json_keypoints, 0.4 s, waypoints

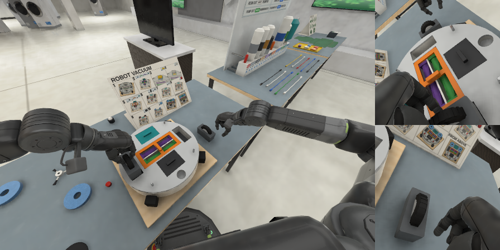R 442 -260 899, -2 6 -100, 96 26 0, 19, tips 15 23 124, 15 70 126, 7 44 74, -10 40 66, -22 39 60. L 331 148 975, -8 7 -99, -51 86 10, 4, tips 15 -33 124, 15 -61 126, 7 -45 63, -10 -42 56, -22 -41 51. Base. Head -11 46. Camera 90 -16 1381, 65 -14 -75, -20 -98 1
{"right": {"points": [443.7, -267.4, 1018.4, 422.9, -264.9, 898.7, 460.3, -254.6, 898.7], "thumb": [14.9, 23.2, 124.4], "index": [15.0, 70.1, 125.5], "middle": [6.5, 44.0, 74.3], "ring": [-9.9, 40.2, 66.3], "little": [-21.5, 39.0, 59.6]}, "left": {"points": [340.8, 139.1, 1094.7, 325.2, 158.3, 976.7, 337.6, 137.5, 974.2], "thumb": [15.1, -33.4, 124.4], "index": [15.4, -60.7, 125.7], "middle": [6.9, -44.7, 62.7], "ring": [-10.0, -42.2, 56.1], "little": [-21.7, -41.3, 51.0]}, "base": [0.0, 0.0, 0.000], "head": [-0.201, 0.800]}

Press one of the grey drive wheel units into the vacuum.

{"right": {"points": [443.6, -266.8, 1018.7, 422.5, -264.4, 899.0, 460.3, -254.0, 898.9], "thumb": [14.9, 23.1, 124.4], "index": [14.8, 69.9, 125.5], "middle": [6.5, 43.0, 73.5], "ring": [-10.1, 40.6, 66.2], "little": [-21.0, 39.0, 59.0]}, "left": {"points": [341.1, 136.6, 1091.4, 330.2, 153.6, 972.7, 340.4, 136.4, 971.0], "thumb": [16.9, -52.0, 117.8], "index": [18.5, -43.5, 119.0], "middle": [6.8, -44.8, 63.3], "ring": [-10.1, -42.4, 56.0], "little": [-21.3, -41.3, 50.8]}}
